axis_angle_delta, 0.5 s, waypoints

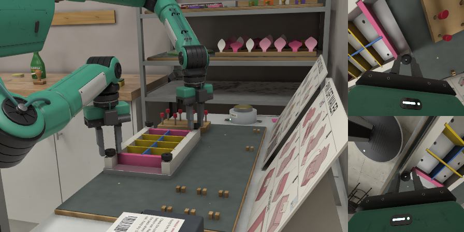R 334 61 896, 1 1 -100, 73 68 1, 34. L 492 339 897, 0 0 -100, 62 79 1, 27. Base. Camera 800 -799 1231, -31 92 -25, 95 31 -4

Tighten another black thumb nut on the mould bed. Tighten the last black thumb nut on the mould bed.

right position: 0.0 0.2 0.1; rotation: 0.01 -0.01 1.00 11.0; gripper: 3.7
left position: -0.1 -0.1 0.1; rotation: -0.01 0.01 1.00 11.0; gripper: 3.7
base: 0.0 0.0 0.0
